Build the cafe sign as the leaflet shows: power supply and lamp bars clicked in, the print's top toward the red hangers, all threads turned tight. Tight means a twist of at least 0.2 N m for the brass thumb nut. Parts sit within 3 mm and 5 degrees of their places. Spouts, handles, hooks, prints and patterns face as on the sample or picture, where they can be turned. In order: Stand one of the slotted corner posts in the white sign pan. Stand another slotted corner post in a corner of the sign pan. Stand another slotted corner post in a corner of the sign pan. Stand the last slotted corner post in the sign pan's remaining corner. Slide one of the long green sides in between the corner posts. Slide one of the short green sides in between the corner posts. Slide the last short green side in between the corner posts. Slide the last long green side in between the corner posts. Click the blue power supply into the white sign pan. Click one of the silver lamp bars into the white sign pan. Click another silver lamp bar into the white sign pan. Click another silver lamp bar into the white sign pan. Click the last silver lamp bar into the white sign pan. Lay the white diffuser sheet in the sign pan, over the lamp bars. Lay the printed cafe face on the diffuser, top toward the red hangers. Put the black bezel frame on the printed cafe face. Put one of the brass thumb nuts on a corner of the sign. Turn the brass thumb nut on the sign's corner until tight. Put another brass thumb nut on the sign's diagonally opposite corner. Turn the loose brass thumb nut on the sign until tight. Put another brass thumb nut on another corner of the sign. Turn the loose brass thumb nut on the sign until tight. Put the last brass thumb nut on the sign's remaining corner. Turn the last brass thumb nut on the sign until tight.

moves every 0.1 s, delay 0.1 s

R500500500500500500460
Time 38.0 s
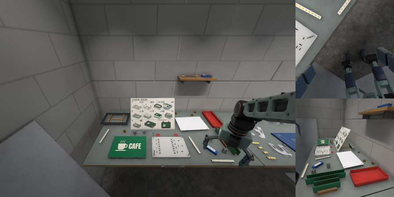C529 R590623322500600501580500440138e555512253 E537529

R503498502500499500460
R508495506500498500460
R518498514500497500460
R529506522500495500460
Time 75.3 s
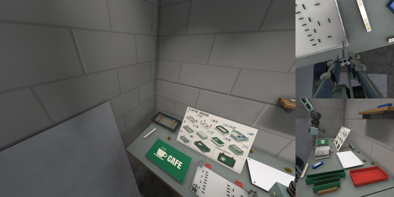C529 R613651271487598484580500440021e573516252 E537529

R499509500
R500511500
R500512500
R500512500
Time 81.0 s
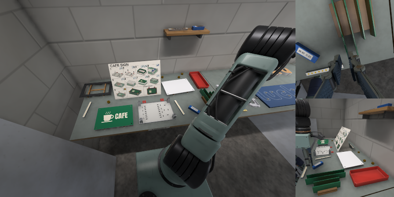C551 R629642362499600499599501513018e573530312 E492550

R508514502
R501507501
hold
R500500500
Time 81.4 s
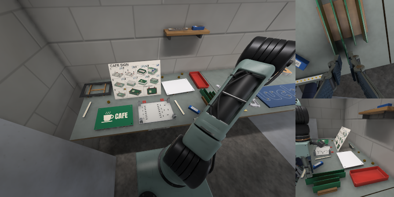C551 R635648363499600501599501513018e577535314 E492550

hold
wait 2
R501505501
R503512502500499500500
R503517501
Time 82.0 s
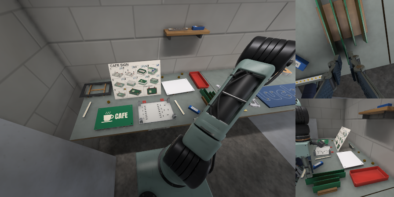C551 R635649363500600501599500513018e578535314 E492550

R501518500
R500515500
R500512500
R500506500
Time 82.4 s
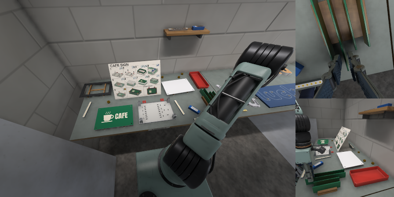C551 R635656364500600501599500514018e580539316 E492550

hold
hold
R500500501500500500482
hold
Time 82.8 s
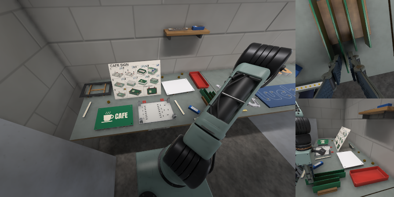C551 R635658364500600501599500514018e580539316 E492550

R500500500
hold
hold
hold
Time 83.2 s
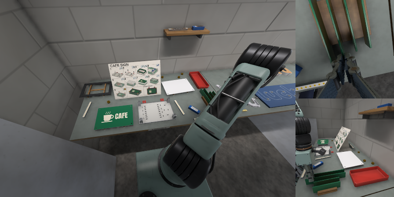C551 R635658364500600501599500514003e580540316 E492550

hold
hold
R500496500
R500491500
R500485500
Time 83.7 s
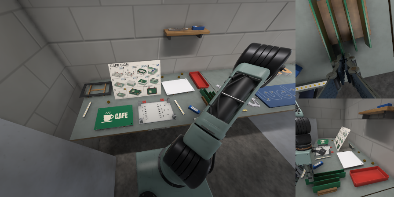C551 R635657364500600501599500514002e580539316 E492550

R500479500
R496470501500498500500
R490464502500496500500
R479463503500491500500
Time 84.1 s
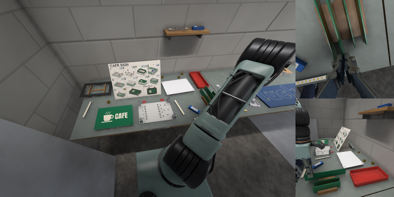C551 R635648364500600501599500515002e577535314 E492550

R469466505500486500500e476475492
R462472507500483500500
R458478507499482501500
R457484506499482501500
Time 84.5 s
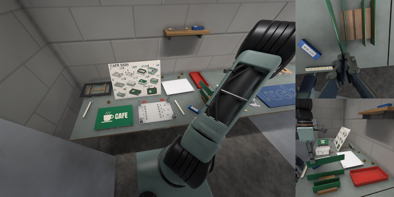C551 R623633366500600501594499533002e568524309 E492550

R457489507500481501500
R456491507500481500500
R456493507500481500500
R456495507500481501500
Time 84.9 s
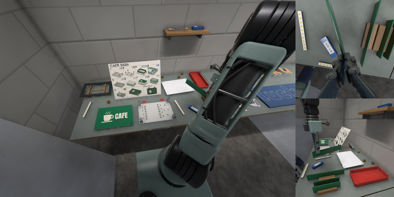C551 R604628368500600501581499558002e559517306 E492550

R457497507500481501500
R456499507500481501500
R456500507500481500500
R457501507500481500500
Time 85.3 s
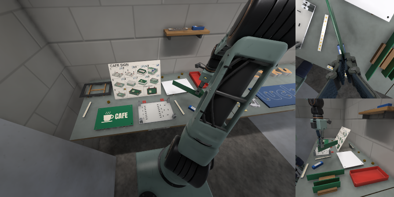C551 R585627371500600501561500579002e552513303 E492550

R456502507500481501500
R456504507500481501500
R456505507500482501500
R456507507500482501500
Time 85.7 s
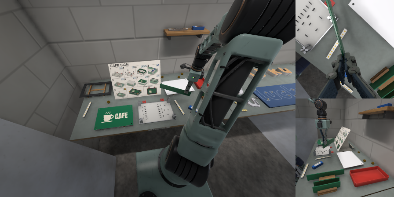C551 R566628374500600500536500593002e546511302 E492550

R457508507500481500500
R457510507500481500500
R456513506500481501500
R461516506501483501500
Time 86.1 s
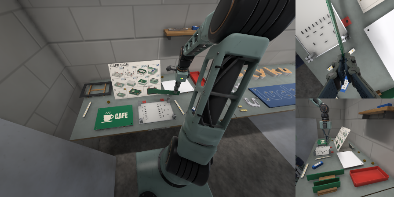C551 R547631377500600500508500600002e542511305 E492550

R466518505501485501500
R478517503500491501500
R489514502500495500500
R496508501
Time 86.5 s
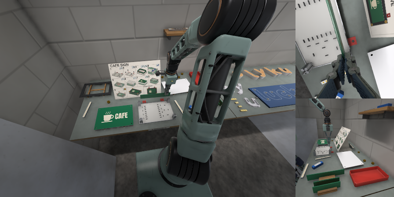C551 R533639378500600500487500599002e539514310 E492550

hold
hold
hold
R501506500
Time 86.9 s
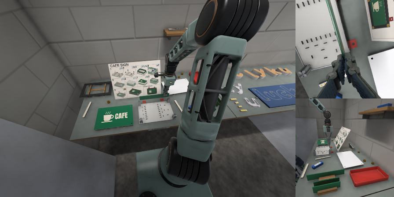C551 R531641379500600501486499599002e539515312 E492550

R501513500499500500500
R501514500
R500510500
R500507499
